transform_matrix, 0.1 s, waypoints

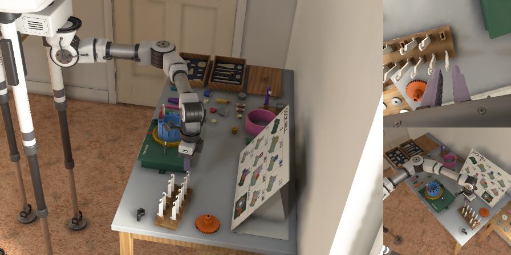R 761 -273 138, 0 0 -100, 11 99 0, 16. Base. Camera 937 -1577 1272, -10 80 -59, 98 17 5
matrix: -0.994 0.106 -0.004 0.761 0.106 0.994 -0.004 -0.273 0.004 -0.004 -1.000 0.138; gripper: 0.016
base: 0.000 0.000 0.000

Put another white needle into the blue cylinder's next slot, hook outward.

matrix: -0.993 0.116 0.000 0.762 0.116 0.993 -0.004 -0.272 0.000 -0.004 -1.000 0.134
